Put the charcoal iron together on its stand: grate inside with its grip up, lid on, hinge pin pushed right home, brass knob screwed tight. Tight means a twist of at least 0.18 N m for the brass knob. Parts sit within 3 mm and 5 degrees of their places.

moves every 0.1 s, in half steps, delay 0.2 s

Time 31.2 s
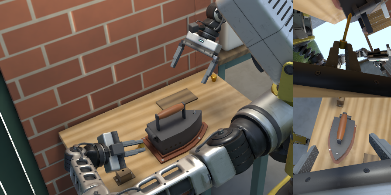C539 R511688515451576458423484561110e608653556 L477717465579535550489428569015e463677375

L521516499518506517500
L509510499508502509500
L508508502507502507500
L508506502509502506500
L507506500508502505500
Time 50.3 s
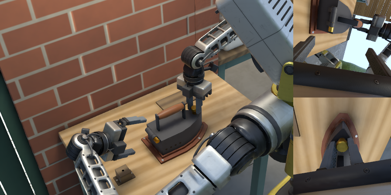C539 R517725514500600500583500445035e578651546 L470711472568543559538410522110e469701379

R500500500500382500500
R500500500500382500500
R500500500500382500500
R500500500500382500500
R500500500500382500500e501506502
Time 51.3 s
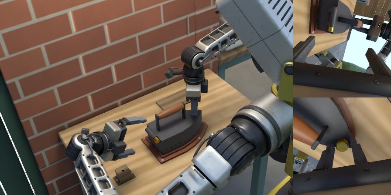C539 R517725514500600500481500598035e578658549 L470711472568543559538410522110e469701379

R500500500500382500500e501506502
R500500500500382500500
R500500500500382500500
R500500500500382500500
R500500500500382500500
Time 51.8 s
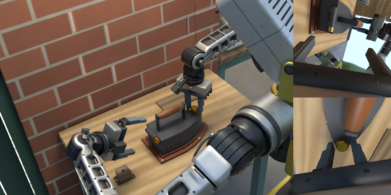C539 R517725513500600500407500536035e579660549 L470711472568543559538410522110e469701379

R500500500500382500500e500502500
R500500500500382500500
R500500500500384500500
R500500500500384500500
R500500500500382500500
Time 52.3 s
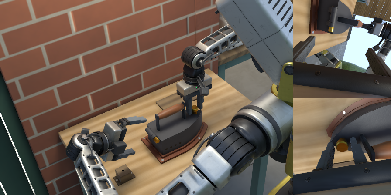C539 R517725513500600500435500424035e579662549 L470711472568543559538410522110e469701379

R500500500500398500465
R500500500500482500500e496494498
R500500500500570500500
R500500500500610500500
R500502500500618500500
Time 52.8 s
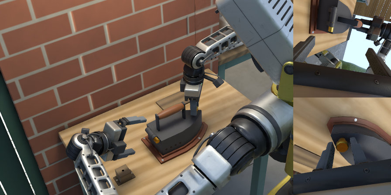C539 R517725513500600500448500414035e579662549 L470711472568543559538410522110e469701379

R500500500500618500500
R500500500500618500500
R500500500500618500500e499490498
R500500500500618500500
R500500500500616500500
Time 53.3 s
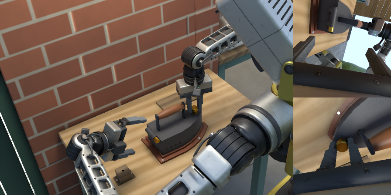C539 R516725513500600500400500510025e579661549 L470711472568543559538410522110e469701379

R500500500500618500500
R500500500498618501500e498488497
R500500500498618501500
R502500499500618500500
R502500499500618500500
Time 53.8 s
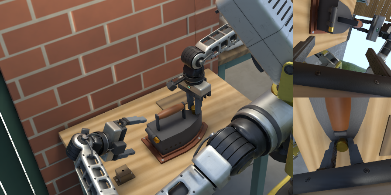C539 R516725514500600500455500589025e579658549 L470711472568543559538410522110e469701379

R502500499500618500500
R502500499500618500500
R502500499500616500500e498486497
R502500499500616500500
R502500499500618500500
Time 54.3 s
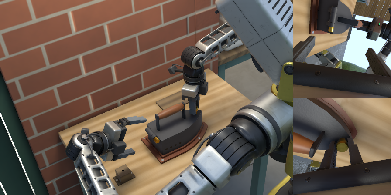C539 R516725514500600500561500580025e578656548 L470711472568543559538410522110e469701379

R502500499498618501500
R502500499498618501500e500484496
R502500499500618500500
R502500499500618500500
R499500498500610500500
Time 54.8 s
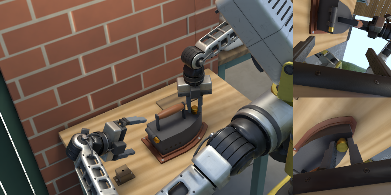C539 R517725514500600500595500469025e578652547 L470711472568543559538410522110e469701379

R499500498500568500500
hold
R500500500500504500500
hold
hold
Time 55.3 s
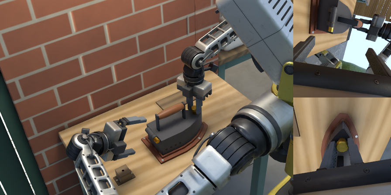C539 R517725514500600500574500433025e578651547 L470711472568543559538410522110e469701379

R499500498500450500510
R499500498500400500500
R500500500500382500500
R501500502500382500500
R501500502500382500500
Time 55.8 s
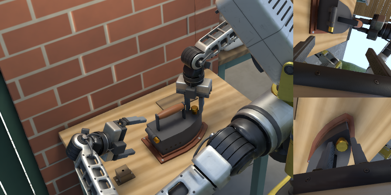C539 R517725513500600500600500497035e578653547 L470711472568543559538410522110e469701379

R500500500500382500500e501506502
R500502500500382500500
R500500500500382500500
R500500500500384500500
R500500500500384500500
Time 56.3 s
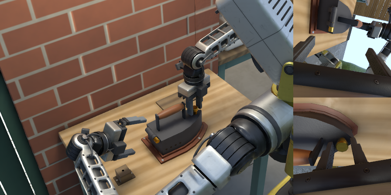C539 R517725514500600500555500583035e578656548 L470711472568543559538410522110e469701379

R500500500500382500500
R500500500500382500500
R500500500500382500500e501506502
R500500500500382500500
R500500500500382500500
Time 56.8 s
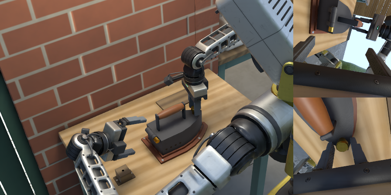C539 R517725513500600500449500586035e578659549 L470711472568543559538410522110e469701379

R500500500500382500500
R500500500500382500500e500502500
R500500500500382500500
R500500500500382500500
R500502500500384500500
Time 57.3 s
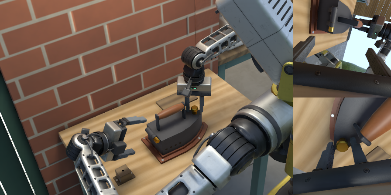C539 R517725513500600500400500491035e579661549 L470711472568543559538410522110e469701379

R500500500500384500500
R500500500500382500500
R500500500500382500500
R500500500500398500465e496496498
R500500500500482500500
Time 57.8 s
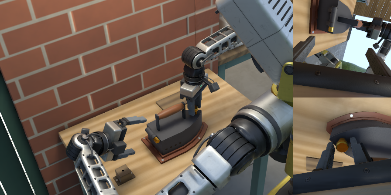C539 R517726513500600500473500404035e579663550 L470711472568543559538410522110e469701379

R500500500500570500500
R500500500500610500500
R500500500500618500500
R500500500500618500500
R500500500500618500500
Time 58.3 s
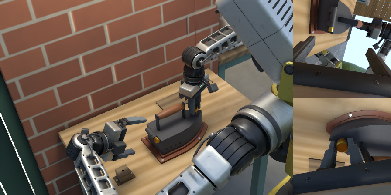C539 R517725513500600500416500445025e579662549 L470711472568543559538410522110e469701379

R500500500499618498500e499490498
R500500500499618498500
R500500500500618500500
R501500502500618500500
R501500502500618500500
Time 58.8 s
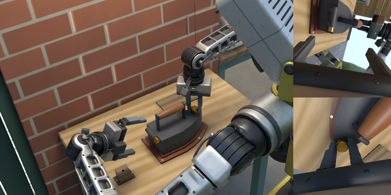C539 R516726513500600500409500541025e579660549 L470711472568543559538410522110e469701379

R501500502500618500500
R502500499500618500500e498486497
R502500499500618500500
R502500499500618500500
R502500499500618500500
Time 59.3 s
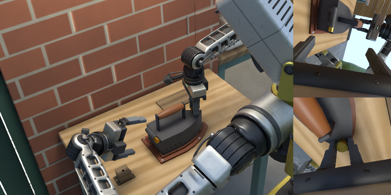C539 R516726514500600500498500600025e578658549 L470711472568543559538410522110e469701379

R502500499500618500500
R502500499500618500500e501484497
R502500499498618501500
R502500499498616501500
R501500497500616500500
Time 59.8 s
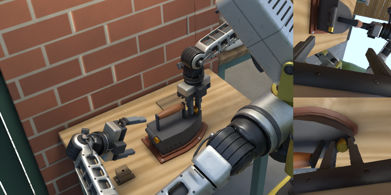C539 R516726514500600500589500545025e578655548 L470711472568543559538410522110e469701379

R501500497500618500500
R501500497498618501500
R501500497498610501500e500484496
R499500498500568500500
R499500498500524500500
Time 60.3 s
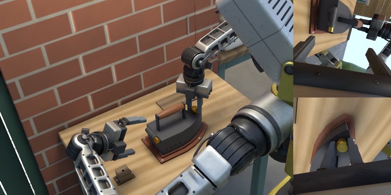C539 R517726514500600500577500436025e578652547 L470711472568543559538410522110e469701379

hold
hold
R499500498500450500510
R499500498500400500500
R500500500500382500500
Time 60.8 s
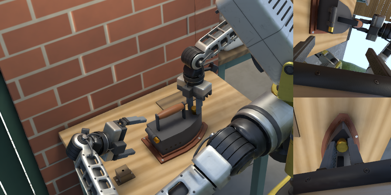C539 R517726514500600500583500444029e578652547 L470711472568543559538410522110e469701379

R500500500500382500500
R500500500500384500500
R500500500500384500500
R501500502500384500500
R500500500500382500500e501506502
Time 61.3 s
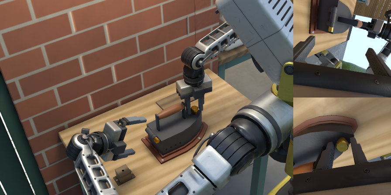C539 R517726513500600500587500550035e578656548 L470711472568543559538410522110e469701379

R500500500500382500500
R500500500500384500500
R500500500500384500500
R500500500500384500500
R500500500500384500500
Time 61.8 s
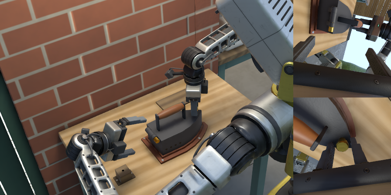C539 R517726513500600500483500598035e578658549 L470711472568543559538410522110e469701379

R500500500500384500500e501506502
R500500500500384500500
R500500500500382500500
R500502500500382500500
R500502500500384500500e500502500
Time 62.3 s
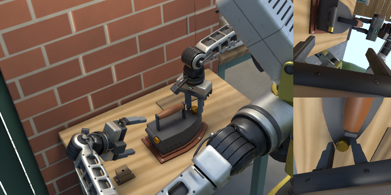C539 R517726513500600500408500539035e579661549 L470711472568543559538410522110e469701379

R500500500500384500500
R498498501500384500500
R500500500500384500500
R500500500500384500500
R500500500500382500500
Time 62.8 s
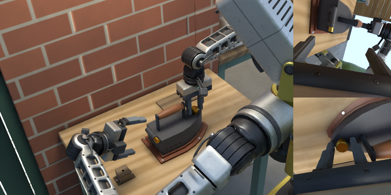C539 R517726513500600500432500427035e579662549 L470711472568543559538410522110e469701379

R500500500500398500465
R500500500500480500500e499492498
R500500500500568500500
R500500500500606500500
R500500500500612500500
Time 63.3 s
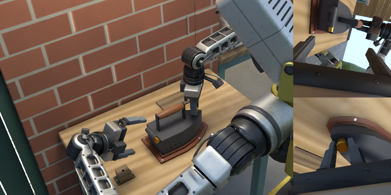C539 R517726513500600500455500411025e579662549 L470711472568543559538410522110e469702379

R500500500500612500500
R500500500499612498500
R500500500499612498500
R500500500500612500500
R500500500500614500500
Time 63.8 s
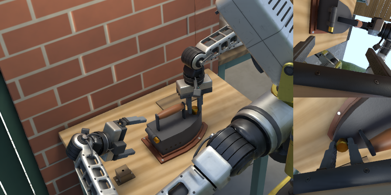C539 R517726513500600500400500496025e579662549 L470711472568543559538410522110e469701379

R500500500500614500500e499488498
R500500500500612500500
R500500500500612500500
R500500500500612500500
R502500499500612500500
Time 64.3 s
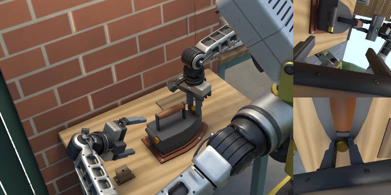C539 R516726513500600500458500591025e579659549 L470711472568543559538410522110e469701379

R502500499500612500500e498486497
R502500499499612498500
R502500499499612498500
R502500499500604500500
R502500499500566500500
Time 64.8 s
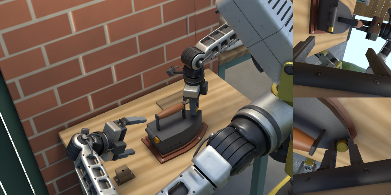C539 R516726514500600500550500586025e578657548 L470711472568543559538410522110e469701379

hold
hold
hold
R502500499500512500500
R502500499500532500500
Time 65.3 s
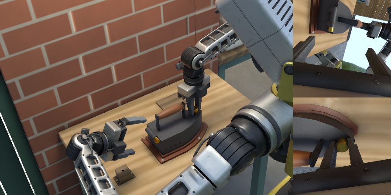C539 R516726514500600500574500567025e578656548 L470711472568543559538410522110e469701379

R502500499500568500500
R502500499500600500500
R502500499498614501500e501486497
R502500499498618501500
R502500499500618500500
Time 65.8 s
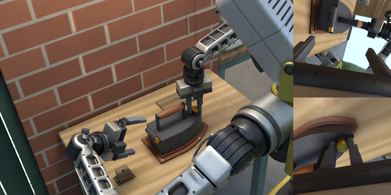C539 R517726514500600500600500504025e578654548 L470711472568543559538410522110e469701379

R500500500500610500500
R500500500500570500500
hold
hold
hold
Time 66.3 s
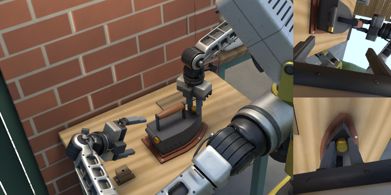C539 R516726513500600500576500435025e578652547 L470711472568543559538410522110e469701379

R500500500500502500520
hold
hold
hold
R500488500
R500466500
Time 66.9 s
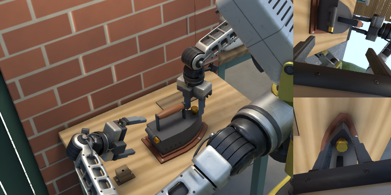C539 R517726513500600500575500434045e578652547 L470711472568543559538410522110e469701379

R502436496500500500540
R505408492499500498540
R511394479499500498534
R522396463500500500500e517440482
R525416456
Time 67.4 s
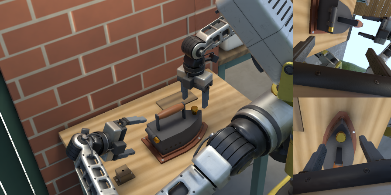C539 R518707511500600500575500434090e581643545 L470711472568543559538410522110e469701379

R521440466
R512466481
R503486493
R501498497
hold
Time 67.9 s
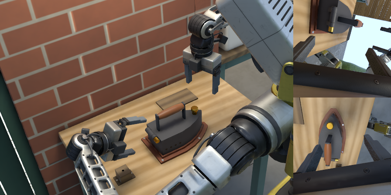C539 R522692504500600500575500434090e583634542 L470711472568543559538410522110e469701379

hold
hold
hold
hold
hold
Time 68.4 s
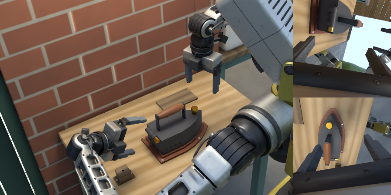C539 R522692504500600500575500434090e583634542 L470711472568543559538410522110e469701379

hold
hold
hold
hold
hold
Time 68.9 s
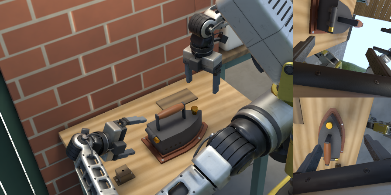C539 R522692504500600500575500434090e583634542 L470711472568543559538410522110e469701379

done
